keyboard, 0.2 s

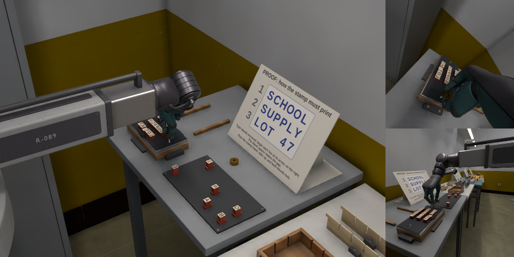R -101 887 1296, 0 100 0, -37 0 93, 17, tips 15 32 122, 24 63 123, 5 65 122, -8 28 65, -16 31 57. Base. Camera 963, -2 56 83, 100 4 0

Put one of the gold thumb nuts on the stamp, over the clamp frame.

> a4 f3 w1 q1 x15 thumb 0 -4 2 index 1 2 1 middle 0 2 1
